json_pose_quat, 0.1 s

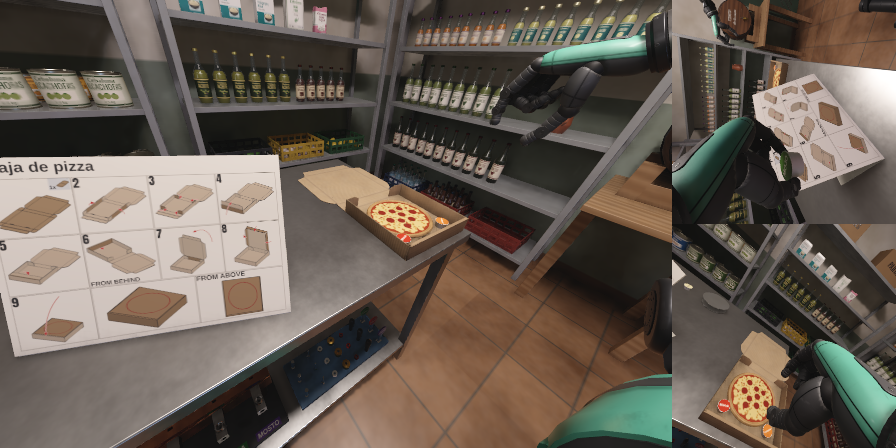R 438 -437 1192, 31 8 -95, 91 25 32, 26, tips 15 18 124, 15 76 125, 6 43 74, -10 41 66, -22 39 60. L 435 362 1142, 61 -3 -79, 4 100 0, 19, tips 16 -23 124, 15 -69 126, 6 -45 63, -10 -43 56, -22 -41 51. Base. Head -20 25. Camera 171 -31 1255, 75 -31 -58, -34 -94 7
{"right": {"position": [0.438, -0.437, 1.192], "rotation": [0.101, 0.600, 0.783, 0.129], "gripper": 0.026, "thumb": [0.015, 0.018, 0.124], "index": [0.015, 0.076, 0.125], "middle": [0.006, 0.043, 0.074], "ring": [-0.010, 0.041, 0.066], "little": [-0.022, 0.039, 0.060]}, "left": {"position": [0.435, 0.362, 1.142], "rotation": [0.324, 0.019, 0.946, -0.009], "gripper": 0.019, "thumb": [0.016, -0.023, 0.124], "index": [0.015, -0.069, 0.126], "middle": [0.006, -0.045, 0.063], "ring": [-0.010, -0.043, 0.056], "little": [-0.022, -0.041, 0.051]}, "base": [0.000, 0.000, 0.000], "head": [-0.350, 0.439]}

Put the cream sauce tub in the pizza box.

{"right": {"thumb": [0.015, 0.017, 0.124], "index": [0.015, 0.075, 0.125], "little": [-0.021, 0.039, 0.059]}, "left": {"position": [0.434, 0.362, 1.142], "gripper": 0.003, "thumb": [0.016, -0.036, 0.121], "index": [0.017, -0.056, 0.122], "middle": [0.007, -0.045, 0.063], "ring": [-0.010, -0.043, 0.055], "little": [-0.021, -0.041, 0.051]}, "base": [-0.005, -0.020, 0.095]}
